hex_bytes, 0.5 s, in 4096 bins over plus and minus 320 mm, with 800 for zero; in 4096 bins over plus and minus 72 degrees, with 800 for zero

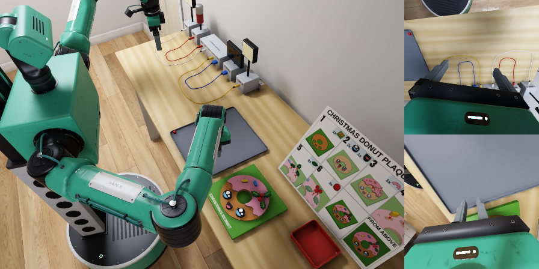R -4 858 605, 0 100 -1, 97 0 25, 23. L -232 665 1084, 0 100 0, -21 0 98, 110. Base. Camera 925, -4 77 63, 100 6 0

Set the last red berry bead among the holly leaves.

AF56477FF7FD8026DACA7800804801800800800000800800800
